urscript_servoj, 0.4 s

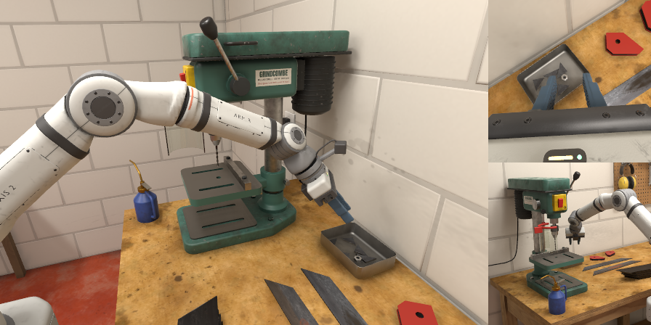R joints 85 46 69 -38 37 -119, 51 -789 158, -32 -56 -76, -87 50 0, 38. Torso joints 533. Camera -436 -381 533, 88 -29 -38, -32 -95 -3
servoj([1.4773, 0.8094, 1.2004, -0.6690, 0.6385, -2.0831])
rq_move(167)
set_torso([0.533])

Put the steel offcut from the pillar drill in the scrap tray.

halt
